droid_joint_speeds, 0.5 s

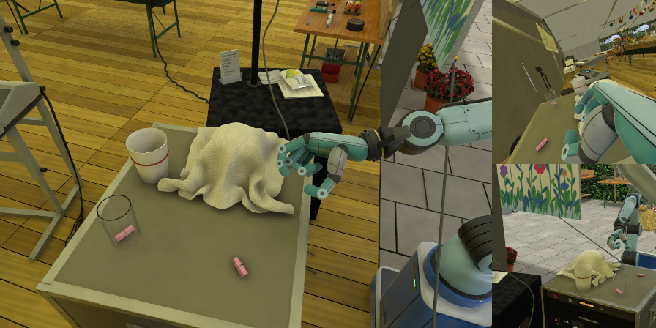R joints -17 -31 35 101 54 7 4, 805 242 111, 40 73 -54, 91 -37 19, 23, tips 20 27 128, 20 84 130, 7 52 88, -12 48 79, -26 47 72. Camera 776 675 571, 20 -69 -69, -95 -31 3

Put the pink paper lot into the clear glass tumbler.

[0.03, 0.33, -0.02, -0.39, -0.01, 0.62, -0.42, 0.80, 0.000, 0.000, 0.000, 0.000, 0.000, 0.000, 0.000, 0.000, 0.000, 0.000, 0.000, 0.000, 0.000, 0.000, 0.000]
